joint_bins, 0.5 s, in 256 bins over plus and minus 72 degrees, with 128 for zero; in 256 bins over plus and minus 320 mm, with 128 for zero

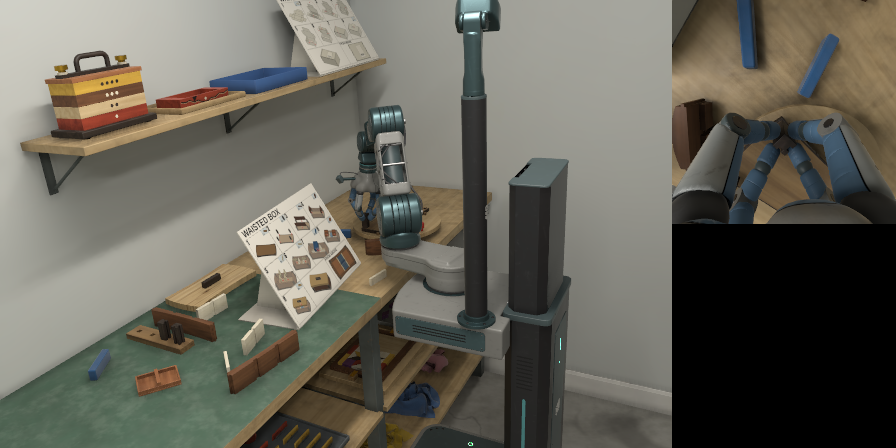R joints 11 43 22 98 -12 56 47, 502 -338 91, 13 2 -99, -1 -100 -2, 20, tips 0 -19 156, 20 0 157, 0 20 157, -21 0 157. Torso joints 577. Base. Camera -485 1410 817, 50 -79 -35, -86 -51 -9

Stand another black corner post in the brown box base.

126 129 115 129 124 140 135 45 128 126 128 129 128 128 128 129 128 127 128 128 128 128 128 128
